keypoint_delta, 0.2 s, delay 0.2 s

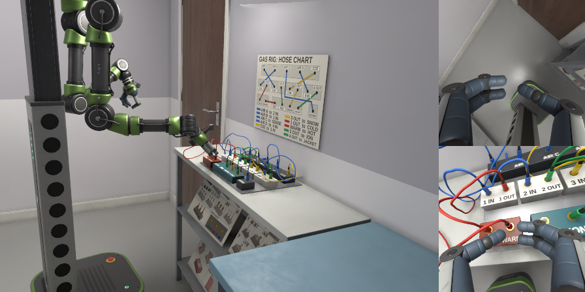R -14 415 1512, 59 73 34, 37 13 -92, 17, tips 0 -18 130, 12 16 131, -12 16 131. L -498 276 1941, -9 94 33, 87 24 -44, 16, tips 0 17 130, 12 -16 131, -12 -16 130. Base. Camera 1334, 1 24 97, 100 -3 0

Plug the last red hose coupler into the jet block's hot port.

R477454464497502501498502502t500500500i500500500m500500500 L500500500504502498497500502t500500500i500501500m500501500 B500500500
